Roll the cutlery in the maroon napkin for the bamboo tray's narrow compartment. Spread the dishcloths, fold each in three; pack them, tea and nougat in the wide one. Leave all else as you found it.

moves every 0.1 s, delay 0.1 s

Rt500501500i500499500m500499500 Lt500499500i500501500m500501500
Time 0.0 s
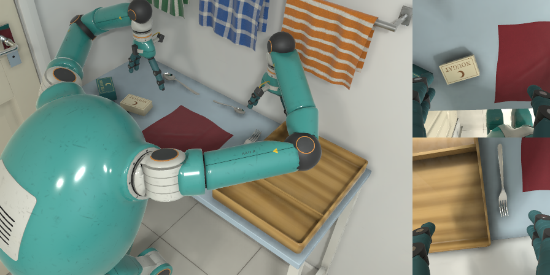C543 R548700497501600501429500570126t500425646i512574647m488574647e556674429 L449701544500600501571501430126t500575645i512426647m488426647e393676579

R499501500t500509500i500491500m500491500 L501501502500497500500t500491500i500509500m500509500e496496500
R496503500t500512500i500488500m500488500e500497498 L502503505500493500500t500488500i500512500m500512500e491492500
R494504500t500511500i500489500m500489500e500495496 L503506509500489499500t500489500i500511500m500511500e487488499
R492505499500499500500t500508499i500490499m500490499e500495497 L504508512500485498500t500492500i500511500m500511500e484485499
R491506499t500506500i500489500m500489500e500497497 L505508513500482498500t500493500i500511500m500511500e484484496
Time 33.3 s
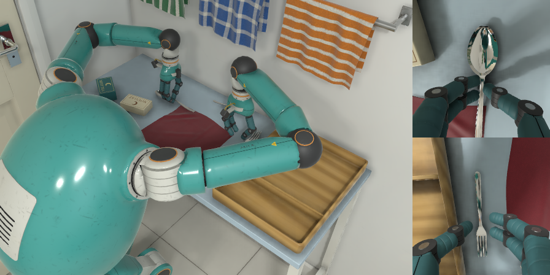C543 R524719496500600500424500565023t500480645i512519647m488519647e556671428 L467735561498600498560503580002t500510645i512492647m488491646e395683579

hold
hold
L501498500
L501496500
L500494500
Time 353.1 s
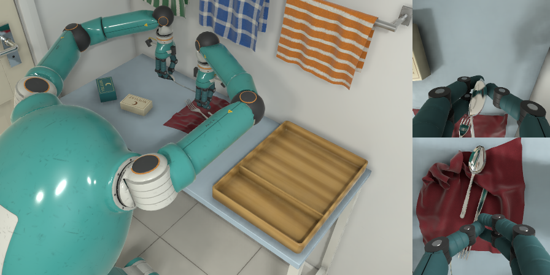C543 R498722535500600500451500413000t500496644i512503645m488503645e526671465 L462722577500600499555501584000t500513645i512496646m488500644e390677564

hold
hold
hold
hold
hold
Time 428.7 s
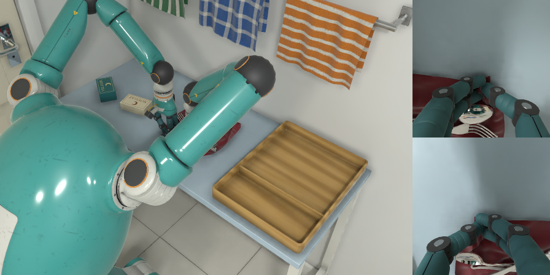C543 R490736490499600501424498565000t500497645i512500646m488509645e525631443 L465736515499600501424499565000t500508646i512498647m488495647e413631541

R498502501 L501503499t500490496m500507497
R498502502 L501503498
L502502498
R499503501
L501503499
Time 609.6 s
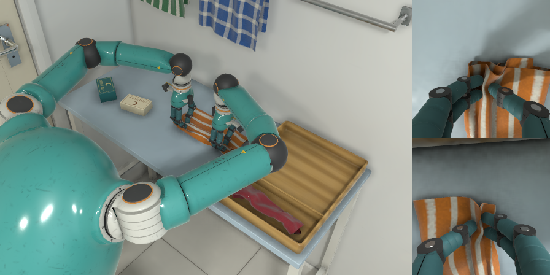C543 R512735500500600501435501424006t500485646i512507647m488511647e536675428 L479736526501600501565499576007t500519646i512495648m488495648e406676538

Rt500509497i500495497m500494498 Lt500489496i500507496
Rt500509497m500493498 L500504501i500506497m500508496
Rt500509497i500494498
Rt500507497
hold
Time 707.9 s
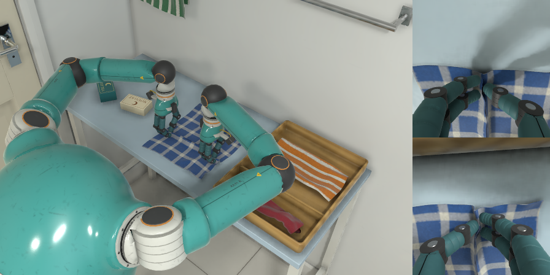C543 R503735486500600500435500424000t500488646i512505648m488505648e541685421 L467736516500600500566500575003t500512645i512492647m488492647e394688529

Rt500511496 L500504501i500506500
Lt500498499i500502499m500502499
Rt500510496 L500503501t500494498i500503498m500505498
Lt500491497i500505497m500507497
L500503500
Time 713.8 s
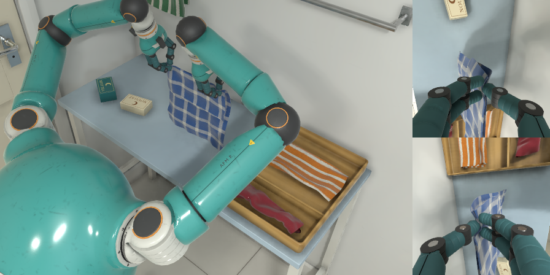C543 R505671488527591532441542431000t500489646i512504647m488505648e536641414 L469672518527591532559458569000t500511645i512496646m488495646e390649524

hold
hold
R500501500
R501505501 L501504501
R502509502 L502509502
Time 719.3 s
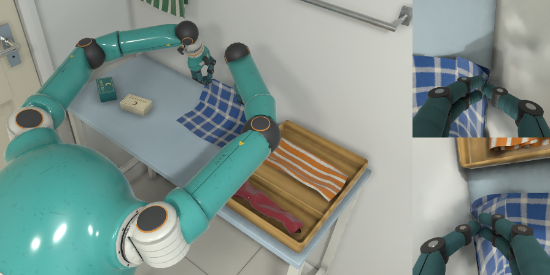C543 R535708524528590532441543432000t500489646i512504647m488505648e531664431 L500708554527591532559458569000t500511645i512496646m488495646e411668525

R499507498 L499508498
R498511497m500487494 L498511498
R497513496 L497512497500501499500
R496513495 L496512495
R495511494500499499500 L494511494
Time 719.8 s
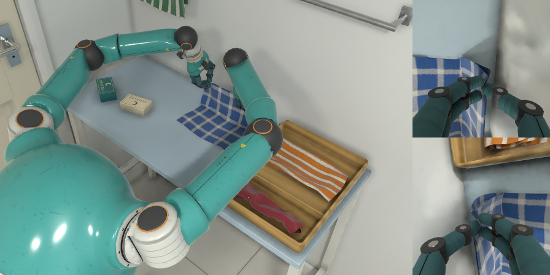C543 R534712522528590532441543432000t500490646i512504647m488504647e532666430 L499713553528591532559457569000t500511645i512496646m488495646e409671526

R494510493 L493510492
R493510491 L493510492501500499500
R493510491 L493510492
R493510491501501499500 L492510491
R493509491 L492509491
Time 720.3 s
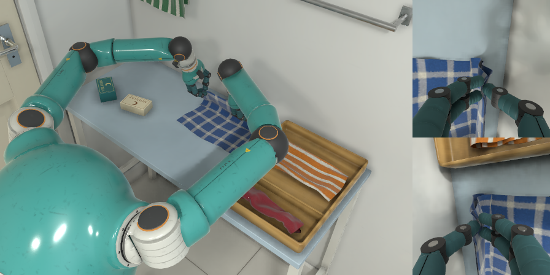C543 R530719518528590533442544431000t500490646i512504647m488504647e536668426 L495719548529590533558456568000t500511645i512496646m488495646e403674528

R493509491 L492510492501500500500
R493509491501500500500 L493509492501500499500
R493510491501500499500 L493509491
R492509491 L492509491501500499500
R492508491500500499500 L492509491
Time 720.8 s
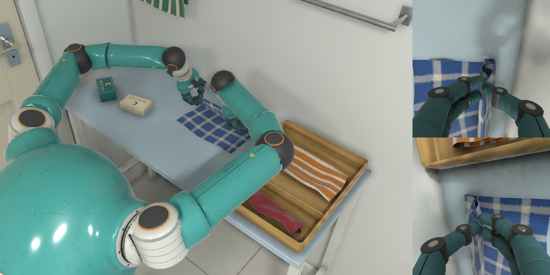C543 R527723513530589535442546433000t500490646i512504647m488504647e539670424 L491724544530589534558455568000t500511645i512496646m488495646e399675529

R493508491 L492509491e491500501
R493509491501500499500 L492508491e492500501
R492509491 L492507491501500499500e494501500
R492508490501500500500 L492508491
R492506491501500499500 L492507491501500499500
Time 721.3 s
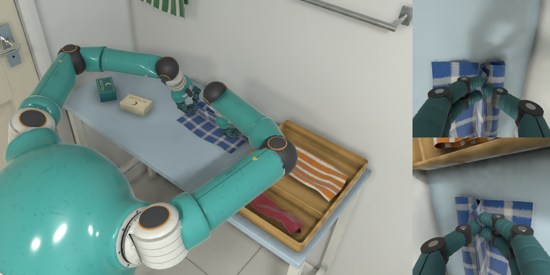C543 R522728508531588536443547433000t500490646i512504647m488504647e540671422 L487728539531588536557453567000t500511645i512496646m488495646e395676529

R492509490500500499500 L491509490501500499500
R493506491501500499500 L492506491
R493506491 L493506492
R495504494 L495504494501500500500
R497503496 L496503496
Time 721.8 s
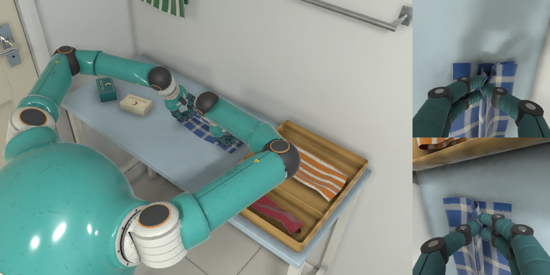C543 R518732503532587538444550434000t500490646i512504647m488504647e542673420 L483732534533587537557451566000t500511645i512496646m488495646e391678529

R498502498500500500500 L498502498
hold
hold
hold
R500499500t500512494i500491496m500490495 Lt500490495i500507496m500506497
Rt500503497i500501498m500501497 L500499500t500499498i500497499m500498499
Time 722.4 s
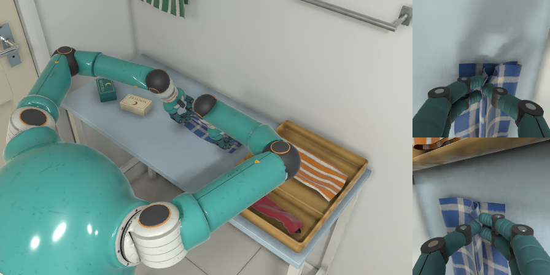C543 R517732502532587538444550434000t500490646i512504647m488504647e542673419 L482733533532587538557450566000t500511645i512496646m488495646e391678529

R500498500t500492499i500513499m500513499 Lt500508501i500487501m500488501
Rt500488500i500516500m500517500 L500498500t500512501i500484501m500485501
Rt500487501i500515501m500516501 Lt500512502i500486501m500487501
Rt500493501i500508501m500509501 Lt500506501
Rt500498500m500503500
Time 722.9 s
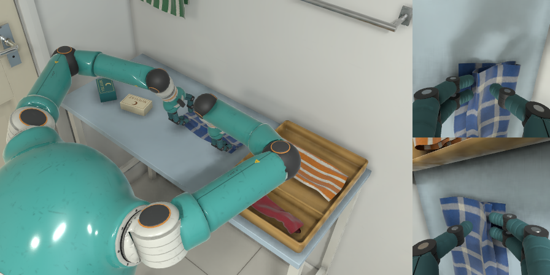C543 R517732502532587538444550434026t500477645i512521647m488521647e542673419 L482732533532587538557450566025t500522646i512480646m488480646e391678529

hold
R499500499 L499500499
R495499494498500502500 L495500494497500502500
R491498490494500505500 L491499489493499505500
R490495489491500508500 L491496489490499508500
R492491491488500510500 L493492491488500510500
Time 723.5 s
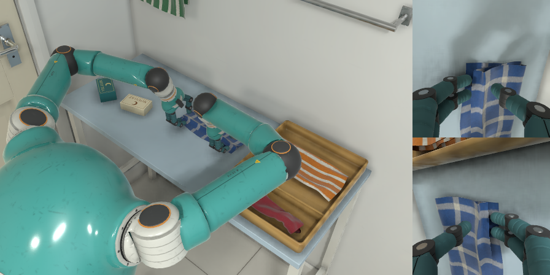C543 R515732500529589534442545432027t500478645i512521647m488521647e542672419 L479732530529590534558455568027t500522646i512479646m488479646e390677529

R497486496487500511500 L497486496487500511500
R501483502487500511500 L502483502488500511500
R507487508488500510500 L507486508488500510500
R510492513490500509500 L510492512489500509500
R511497513492500508500 L511497513492500507500
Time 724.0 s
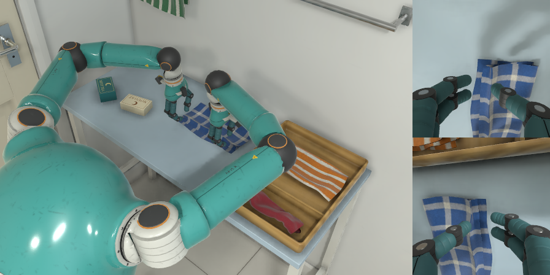C543 R514725498511599512436516425027t500478645i512521647m488521647e539670423 L478726529511599512564484576027t500522646i512478646m488479646e398674529

R510499511495500505500 L510499512495500505500
R506499507498500502500 L506499507
hold
L500500500500500500500
hold
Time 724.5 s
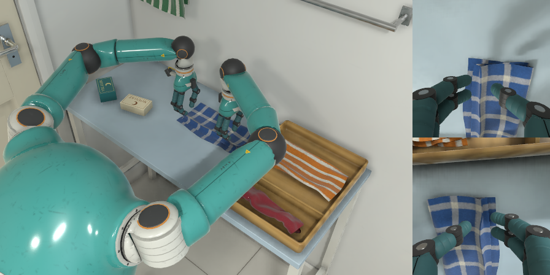C543 R518724503502600503435504424027t500478645i512521647m488521647e535670428 L482725533503600503565496576027t500522646i512478646m488479646e407673527

hold
R502504502t500496500i500505500m500505500 L502503502t500504500i500496500m500496500
R503507505499500500500t500490500i500510500m500510500 L504506504t500510500i500490500m500490500
R503510507499500501500 L506510504i500491500
R502512506499500501500 L506513505500501500500
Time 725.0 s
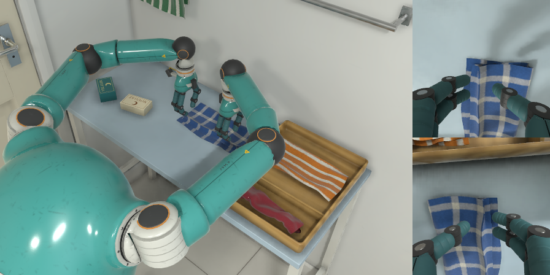C543 R518725504503600503435504424034t500474645i512525647m488525647e534671429 L483726534502600502565497576034t500526646i512475646m488475646e408674527

R501514503 L504514503
R501514502 L502514501
R501514501 L500514500
R500513500 L500513500
R500510499 L500510500
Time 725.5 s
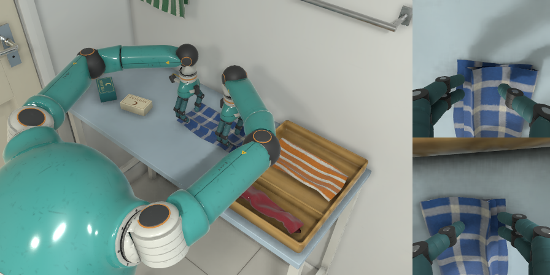C543 R519733506502600502435502424046t500468645i512531647m488531647e532675431 L485733535502600502565497576046t500532646i512469646m488469646e409678526

R500507500 L500507500
hold
hold
hold
Rt500504500i500496500m500496500 Lt500495500i500503501m500503501
R500502501i500495500m500495500 L500502501i500504501m500504501
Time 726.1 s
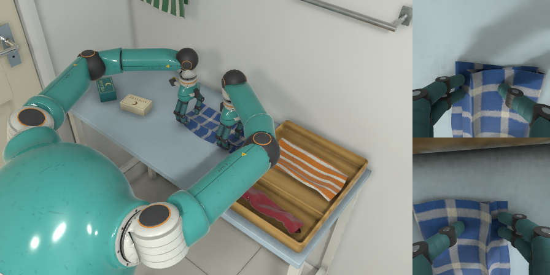C543 R519736506502600502435503424046t500468645i512531647m488531646e532677431 L485736535502600502565497576046t500532646i512469646m488469646e410679526

R501503501t500504500i500495500 L501503501t500494499i500504500m500505500
R502503501t500504500i500495500m500495500 L501504502t500494500i500505500m500505500
R502503502t500504500i500495500m500495500 L501503502t500495500i500505500m500506500
R502504502t500504500i500495500m500495500 L501503502t500495500
Rt500504500i500495500m500495500 L501503503t500495500i500505500m500505500
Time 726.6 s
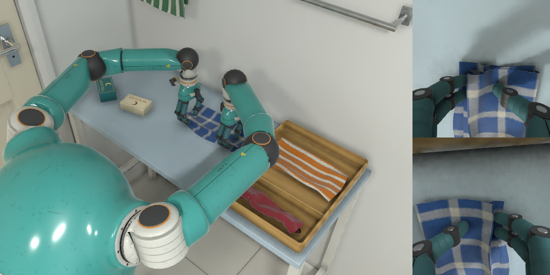C543 R519736506502600502435502424034t500474645i512525646m488525646e532677431 L485736536502600502565497576032t500524646i512475646m488475647e410679526

R502504501t500504500i500495500m500496500 L501504503t500495500i500505500m500505500
R502504502t500504500m500496500 L501504502t500495500m500505500
R502504502t500504500i500496500m500496500 L501503502t500495500i500504500m500505500
Rt500504500i500496500m500496500 L501504502500500501500t500495500i500504500m500505500
R502503501t500504500 L501504502t500495500i500504500m500505500
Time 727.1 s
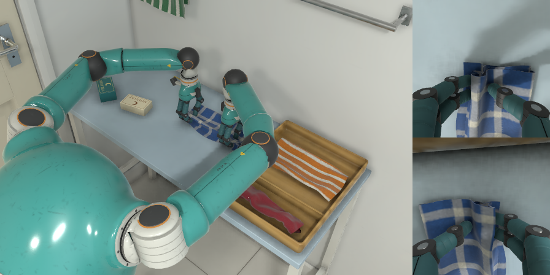C543 R520736507502600502435503424023t500479645i512519646m488519646e531677432 L486736536503600502565496576019t500517646i512481646m488482646e410679526

R502504501t500504501i500496501m500496501 Lt500495500i500504500m500505500
R502504501t500504501 L500504501t500495500i500504500m500505500
R501504501t500505500i500496500m500496500 L501504501t500495500i500504500m500505500
R501504501t500506500i500495500m500495500 Lt500499500i500505500m500505500
R501504501t500506499i500495500m500495500 L500504501i500505500m500506500
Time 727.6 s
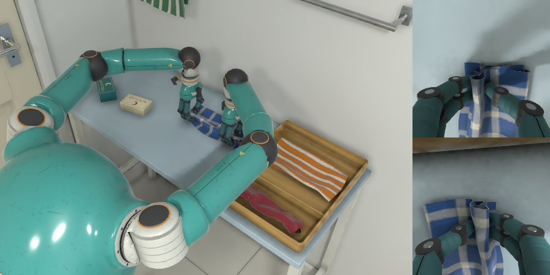C543 R521736508502600502435503424012t500485646i512514647m488514646e531677432 L487736537502600503565496576009t500512646i512485647m488487647e412679526

R501504501t500501500i500495500m500495500 L500504502i500506500m500507500
R502504501i500494500m500494500 L501504502i500506499m500507499
Ri500494500m500494500 L501504502i500507499m500508499
R502504502i500494500m500494500 L501504503t500499499i500507499m500503499
Ri500493499m500493499 L501504503m500502499
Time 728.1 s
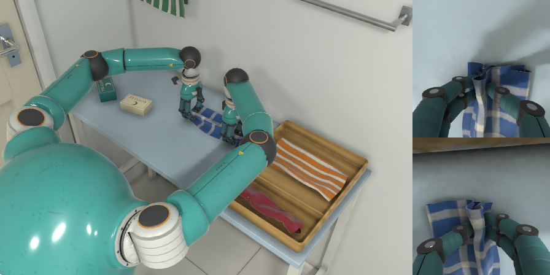C543 R521735508502600502435503424007t500485646i512509647m488509647e531677432 L487736537502600502565497576008t500515646i512489647m488491648e412679526

R502505502i500493499m500493499 Li500507499
R503504502i500493499m500493499 L501504503t500497499i500503499m500504499
Rt500504499i500497499m500497499 Lt500493498i500505498m500506498
Rt500508497i500495497m500495497 L501504503t500490496i500507496m500509496
R503504502t500511496i500492496m500493496 L501504503t500490496i500508496
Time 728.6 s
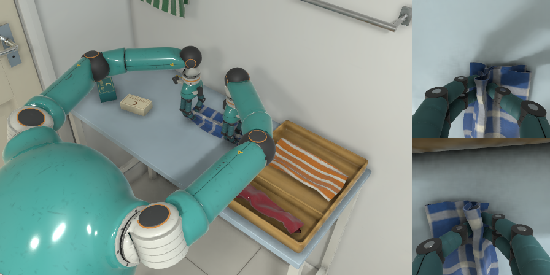C543 R521735509502600502435503424005t500484646i512506648m488506648e530677433 L487736538502600502565497576006t500515646i512491647m488492647e413679525

Rt500511496m500492496
L501504502
R502504501 L501504503
R503504502 Li500508497
L501503503
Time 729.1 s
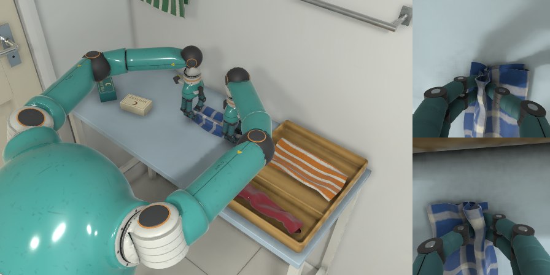C543 R522736509502600502435503424002t500487645i512505647m488506647e529677433 L488736539502600502565497576005t500514645i512491647m488493647e414679525

R502504501 L501504503
R502504501
hold
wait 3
R502498501t500513494i500489495m500489495 L500499502t500488495i500511496m500511496
R502492502t500515494i500488495m500488495 L500493502500499500500t500486494i500512495m500512495
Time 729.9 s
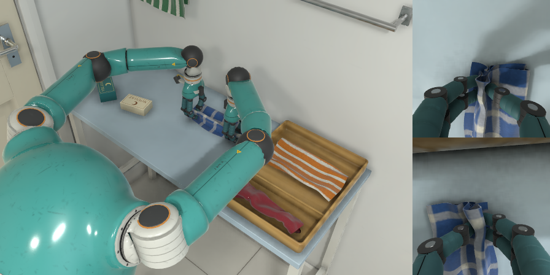C543 R522736510502600502435503424002t500487645i512505647m488506647e529677434 L488736539502600502565497576005t500514645i512491647m488493647e414679525

R502485503 L500485502
R502480503501500499500 L501479502
R503478504i500487494m500488494 L503478503502500499500
R504478505502500498500 L504479504502500498500
R504479505502500498500 L504479506502500498500
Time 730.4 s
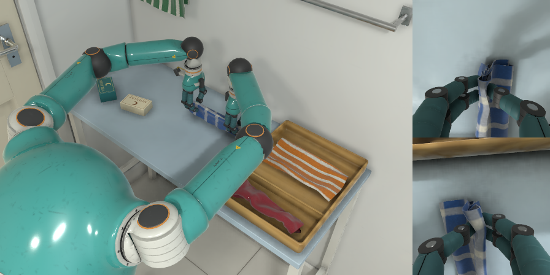C543 R524727511503600503435504424001t500487646i512505647m488505647e528672435 L489728540503600504565496576003t500513645i512492647m488494647e414675525

R504479505502500498500 L504478506502500498500
R504480504502500498500 L504479504502500498500
R504479504503500498500 L504479504503500498500
R504479505503500498500 L504479505503500498500
R504479505503500497500 L504479505503500498500
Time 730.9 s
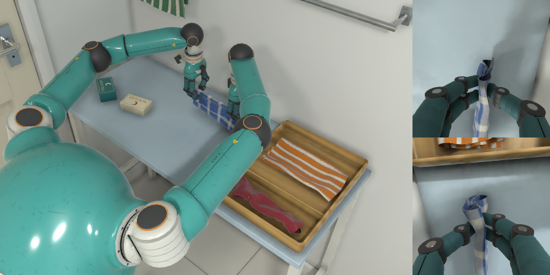C543 R526716514507600507435510424001t500487646i512505647m488505647e526666435 L491716543507599508565490576003t500513645i512492647m488494647e415670524

R503480504503500497500 L503480504503500498500
R503483503503500498500 L503483503503500498500
R502487502502500499500 L502487502502499498500
R502491502501500499500 L501491502
R501495501 L501495501501500500500
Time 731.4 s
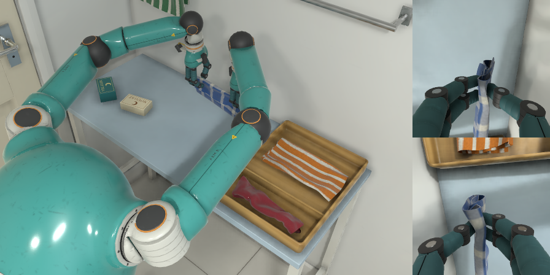C543 R528706516510599512436516425001t500487646i512505647m488505647e525661435 L493706545511599513564484575003t500513645i512492647m488494646e416665523

hold
R500500500 L500500500
hold
hold
hold
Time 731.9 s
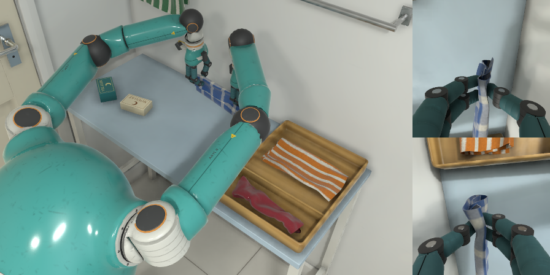C543 R528704516511599513436517425001t500487646i512505647m488505647e525660435 L493705546511599513564483575003t500513645i512492647m488494646e416664523

hold
hold
B500496500
B500492500
B501487500
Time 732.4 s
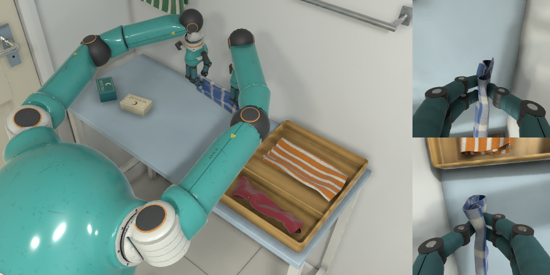C543 R528704516511599513436517425001t500487646i512505647m488505647e525660435 L493705545511599513564483575003t500513645i512492647m488494646e417664523

B501483500
B501480500
B501477500
B501473500
B501470500
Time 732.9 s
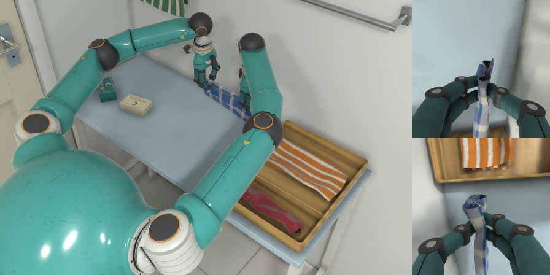C543 R536704510511599513436517425001t500487646i512505647m488505647e533660429 L501705539511599513564483575003t500513645i512492647m488494646e424664517

B501468500
B501466500
B501464500
B501464500
B501463500
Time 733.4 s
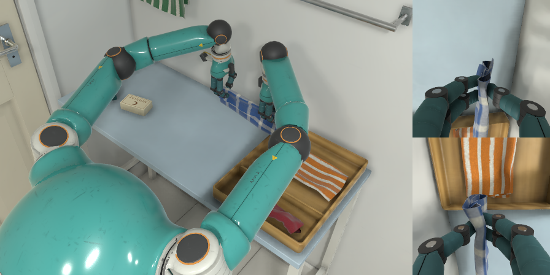C543 R550704499511599513436517425001t500487646i512505647m488505647e547660417 L515705528511599513564483575003t500513645i512492647m488494646e438664505

B501463500
B501463500
B502464500
B502466500
B501468500
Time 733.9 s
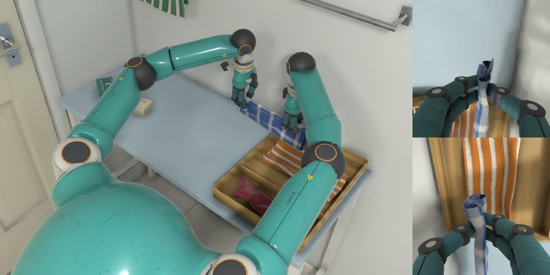C543 R566704486511599513436517425001t500487646i512505647m488505647e563660404 L532705515511599514564483575003t500513645i512492647m488494646e454664493

B501469500
B501472500
B501475500
B500479500
B500483500
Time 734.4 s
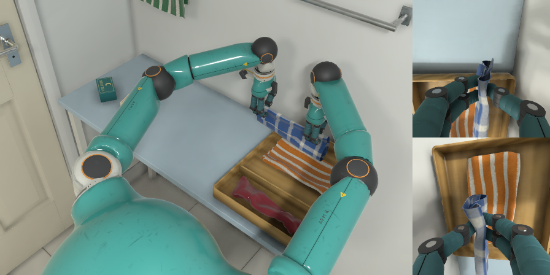C543 R579704475511599513436517425001t500487646i512505647m488505647e576660394 L545705505511599514564483575003t500513645i512492647m488494646e467664482

B501486500
B501490500
B500495500
hold
hold
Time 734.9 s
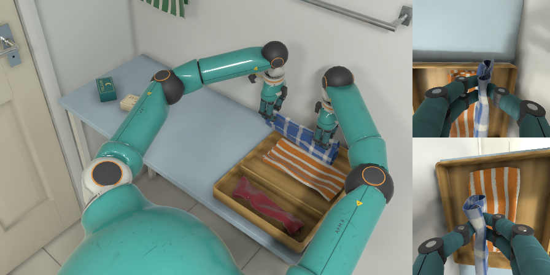C543 R584704471511599513436517425001t500487646i512505647m488505647e581660390 L550705500510599514564483575003t500513645i512492647m488494646e472664478

hold
hold
hold
hold
hold
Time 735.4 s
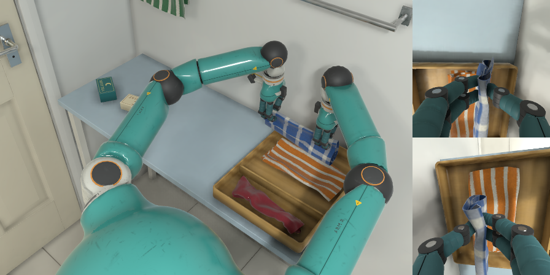C543 R584704471511599513436517425001t500487646i512505647m488505647e581660390 L549705500511599513564483575003t500513645i512492647m488494646e472664478

hold
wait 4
R504500499 L504500499
R508500498 L508500498
R512501497 L512501497
R514501497 L514501497
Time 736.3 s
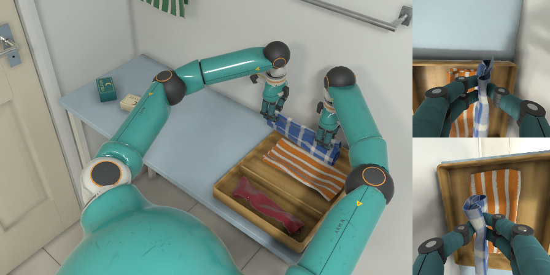C543 R586704471511599513436517425001t500487646i512505647m488505647e581660389 L552705500511599513564483575003t500513645i512492647m488494646e474664477

R515502497 L514502497
R514502497 L513502498
R512502498 L512502498
R511503498 L511502498
R510504498 L510503499
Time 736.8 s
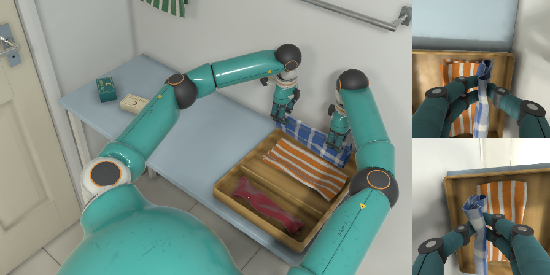C543 R594706469511599513436517425001t500487646i512505647m488505647e584661388 L560706498510599513564483575003t500513645i512492647m488494646e483665473

R509504499 L509504499
R507504500 L507504499500500499500
R505504500 L506504500
R504504500 L504505501
R503505501 L503506501
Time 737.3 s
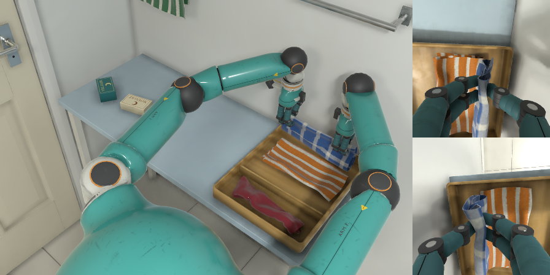C543 R598708469511599513436517425001t500487646i512505647m488505647e584662388 L563708498511598513564483575003t500513645i512492647m488494646e486665472

R502507501 L502507501
R501509501 L501509501
R500511501 L501511501
R500512501 L501512501
R500512500 L500512500
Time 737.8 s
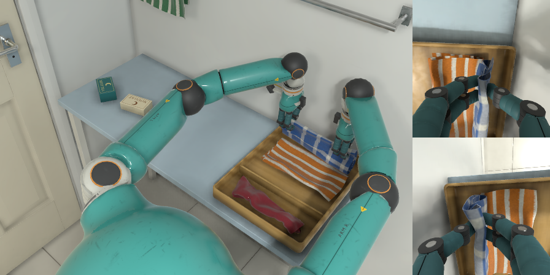C543 R598713469511599513436517425001t500487646i512505647m488505647e585665388 L564713499511598513564483575003t500513645i512492647m488494646e487668471

R499511499 L499511499
R498510498 L498510498
R497510497 L497510497
R497509496 L497509496
R496507495 L496508495499500501500
